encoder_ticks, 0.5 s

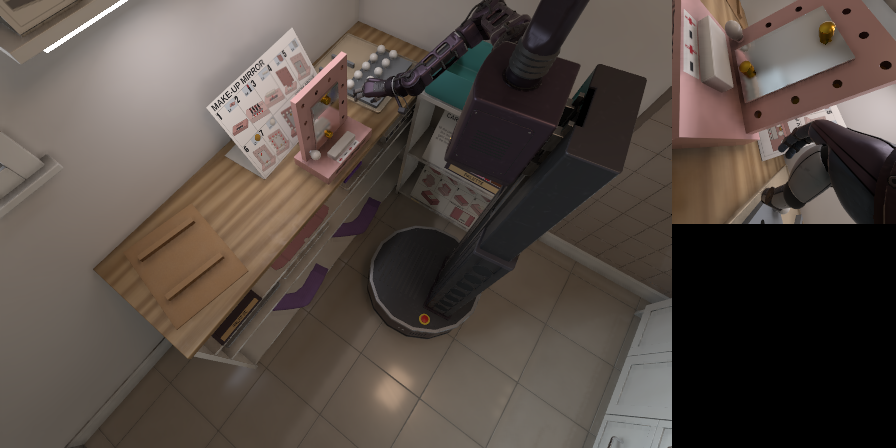R joints 46 64 -93 108 -29 -41 79, 478 -249 897, 48 -22 -85, 80 50 32, 47, tips 12 9 105, 20 69 105, 5 69 106, -8 34 56, -18 33 50. Torso joints 780. Base. Camera 74 592 1817, 24 -36 -90, -87 -50 -4
2568,2780,985,3279,1719,1587,2949,47,12,9,105,20,69,105,5,69,106,-8,34,56,-18,33,50,780,0,0,2048

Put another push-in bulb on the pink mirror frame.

2632,2728,1043,2979,1860,1832,3034,47,12,9,105,20,69,105,5,69,106,-8,34,55,-18,33,50,780,0,0,2048
